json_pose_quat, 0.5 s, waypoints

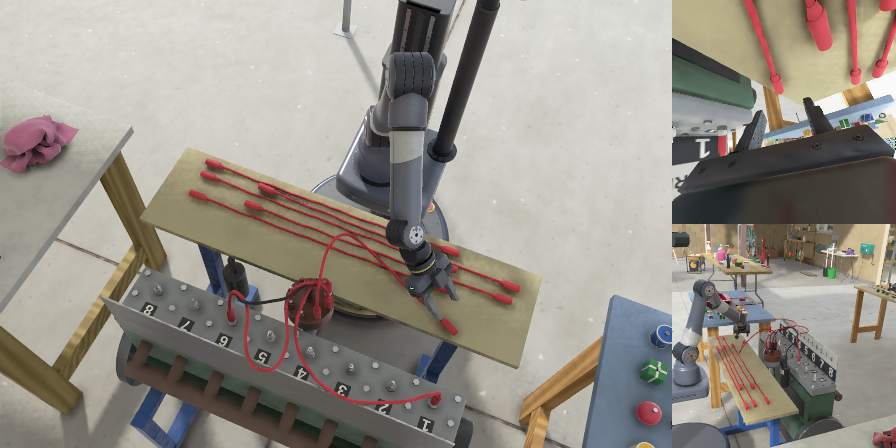R 469 300 77, 25 64 -73, -94 35 -1, 55. Base. Camera 1100 217 1419, -47 -15 -87, -37 93 4
{"arm": {"position": [0.469, 0.300, 0.077], "rotation": [0.305, -0.531, 0.763, 0.207], "gripper": 0.055}, "base": [0.000, 0.000, 0.000]}

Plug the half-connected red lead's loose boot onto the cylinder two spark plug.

{"arm": {"position": [0.477, 0.312, 0.069], "rotation": [0.355, -0.482, 0.769, 0.224], "gripper": 0.056}}
